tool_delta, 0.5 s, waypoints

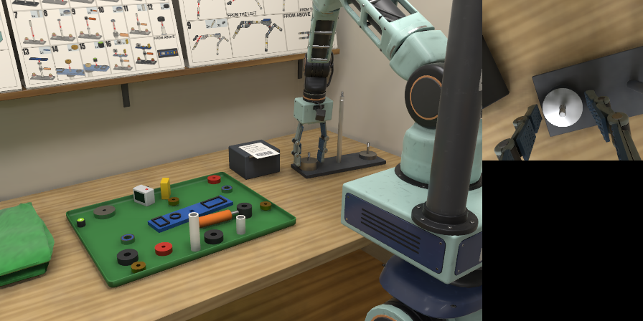R 191 518 1343, -3 99 10, 93 0 36, 66. Base. Camera 568, -1 36 93, 100 2 0

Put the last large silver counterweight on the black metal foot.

R482480438499500500500 B500500500
